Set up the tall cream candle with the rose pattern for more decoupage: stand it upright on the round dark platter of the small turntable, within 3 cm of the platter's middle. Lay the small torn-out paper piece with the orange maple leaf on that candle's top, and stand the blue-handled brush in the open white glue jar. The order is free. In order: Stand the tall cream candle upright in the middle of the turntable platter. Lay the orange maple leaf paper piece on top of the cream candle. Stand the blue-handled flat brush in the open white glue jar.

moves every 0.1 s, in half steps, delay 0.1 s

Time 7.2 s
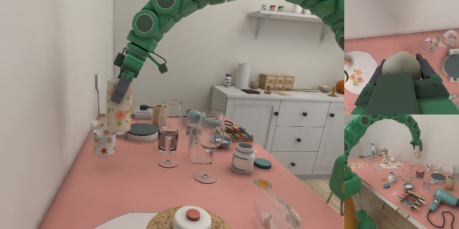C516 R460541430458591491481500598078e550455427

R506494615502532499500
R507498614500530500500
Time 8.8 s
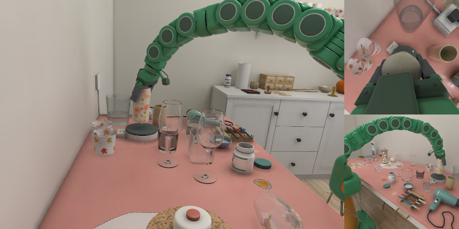C516 R469561511463591520548500588078e549476466

hold
hold
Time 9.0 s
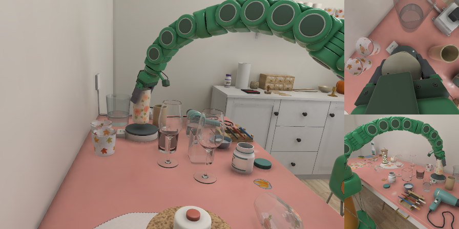C516 R469561511463591520548500588078e549477466

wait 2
R503506500499500498500
R506516500497500497500
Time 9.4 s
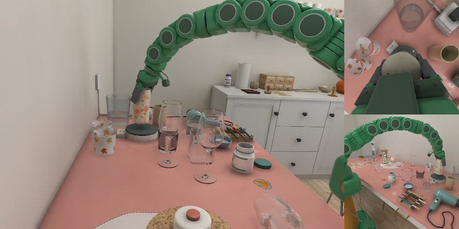C516 R469562511463591520548500588078e549477466

R506526500496500495500
R507528499496500495500
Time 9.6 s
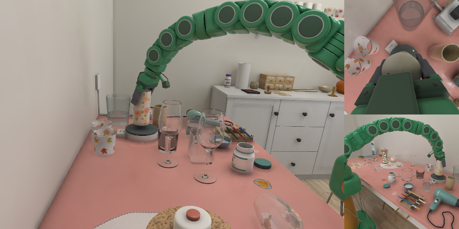C516 R470564511464592519548500588078e548478467

R506524500
R503518500499500498516
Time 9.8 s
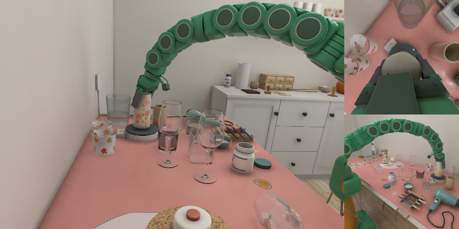C516 R470568511466592518548500588078e547480467

R500510500
hold
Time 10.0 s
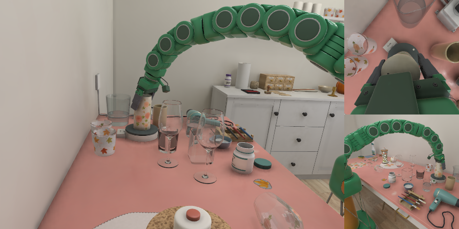C516 R470569511466592518547501588093e547481468

hold
hold
hold
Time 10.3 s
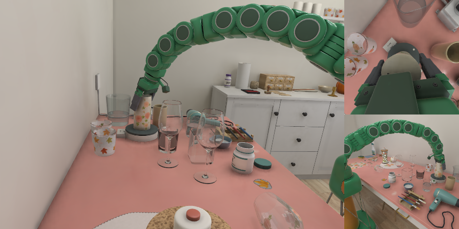C516 R470569511466592518547501588094e547482468

R506488498
R510470494
R518444490
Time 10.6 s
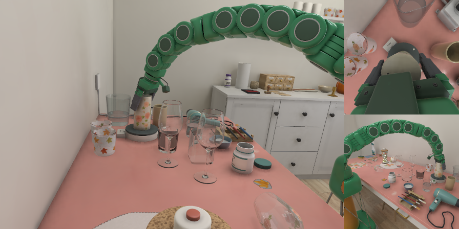C516 R471569511466592518547500588094e547481468

R531428484500500497484
R558444469497494490500
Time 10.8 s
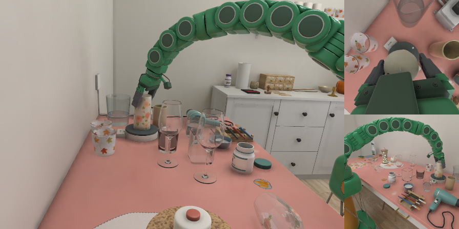C516 R472563510466592518547500588094e549476467

R583478459490488482465
R595510454488484476500
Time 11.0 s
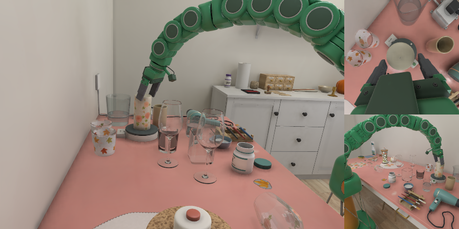C516 R478557507469594517546500589080e554469465

R599536450488482473478
R598542446488478473500
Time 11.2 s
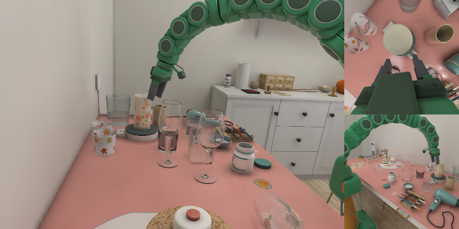C516 R488558502475596511541500591059e559464465

R600536442490476472487
R599524440491474474500
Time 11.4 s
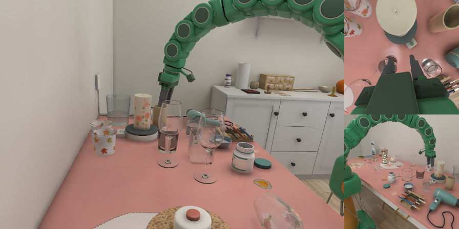C516 R499563496484598506534500594043e562463465

R599518435492472475492
R597506431496470477500e522470463
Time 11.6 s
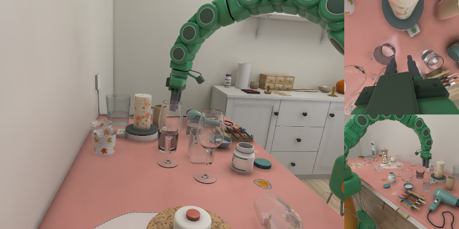C516 R510566490492600502525500597032e565461464

R593498427498466479496e522466455
R588490428497464481500e527464451
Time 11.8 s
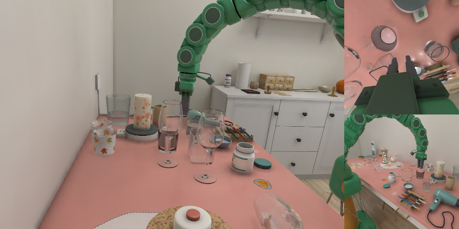C516 R520567482500600501514499599024e568458460

R586482425499464483500e531462447
R582472423500464484500e536458441
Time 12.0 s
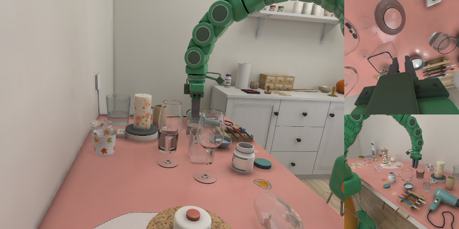C516 R529566475506600501501499600020e571454455

R576468423500464487500e538458436
R576464423500462487500
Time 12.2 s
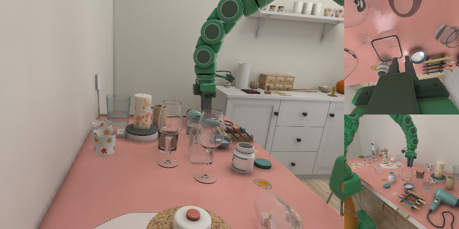C516 R538563467511599503487499599020e575449449

R573466422501462489500
R572470418501462489500
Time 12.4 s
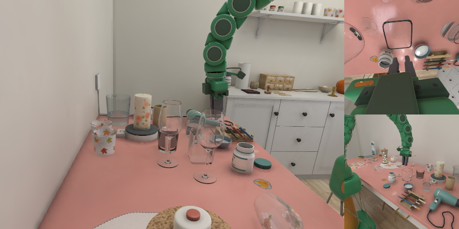C516 R547560459515599505474499596020e580444441

R568476416501462489500
R565486413502462490500
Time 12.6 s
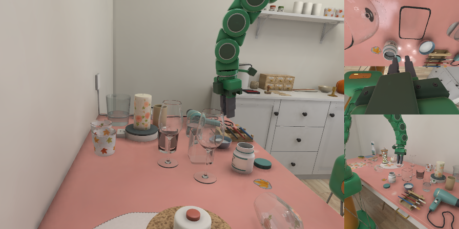C516 R554557450517598508460499592020e586440433

R560498410504464492500
R551516405502466493500
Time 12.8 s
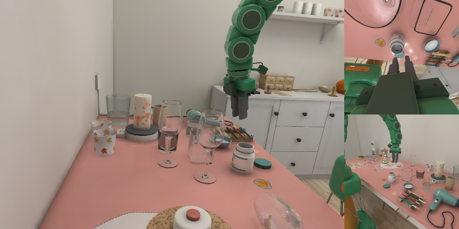C516 R561555441518598512448499585020e590437424

R536534407502468496500
R526558413500474497500
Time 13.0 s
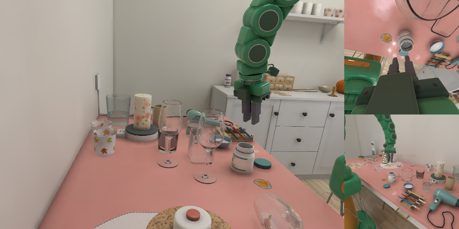C516 R567556431519597516437499578020e593436415

R515574427499482498500
R514586457499488498500
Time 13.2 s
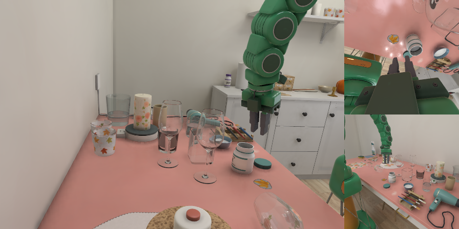C516 R570562422518597519430499571020e592439406

R518586487497492500500
R515564503
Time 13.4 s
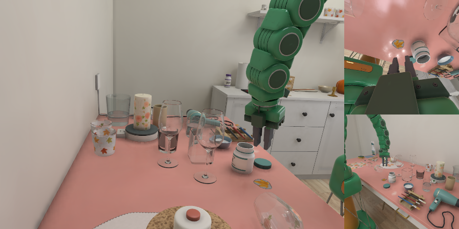C516 R572572416518596520427500568020e587445401

R510540505
R507518505500500500500
